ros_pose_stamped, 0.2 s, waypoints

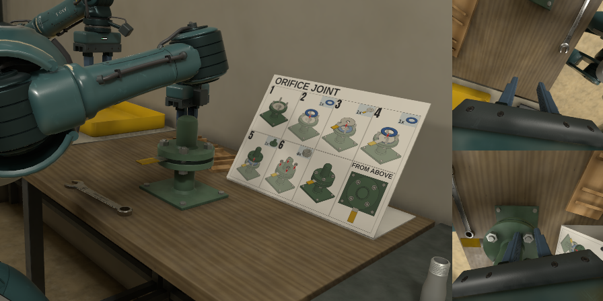R 430 140 127, 1 -1 -100, 82 57 0, 27. L 256 333 222, 0 0 -100, -88 -48 0, 40. Base. Camera 53 -894 412, 41 87 -28, 91 -40 8
right_pose: {position: {x: 0.4295, y: 0.1397, z: 0.1273}, orientation: {x: 0.465, y: 0.885, z: -0.001, w: 0.006}}
right_gripper: {position: 0.0274}
left_pose: {position: {x: 0.2562, y: 0.3325, z: 0.2223}, orientation: {x: 0.859, y: -0.512, z: 0.002, w: 0.001}}
left_gripper: {position: 0.0400}
base: {forward: 0.0000, left: 0.0000, turn_left: 0.000}

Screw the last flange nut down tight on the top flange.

right_pose: {position: {x: 0.4307, y: 0.1406, z: 0.1273}, orientation: {x: 0.559, y: 0.829, z: -0.002, w: 0.006}}
right_gripper: {position: 0.0154}
left_pose: {position: {x: 0.2561, y: 0.3325, z: 0.2223}, orientation: {x: 0.859, y: -0.511, z: 0.002, w: 0.001}}
left_gripper: {position: 0.0406}
base: {forward: -0.0001, left: 0.0001, turn_left: 0.000}
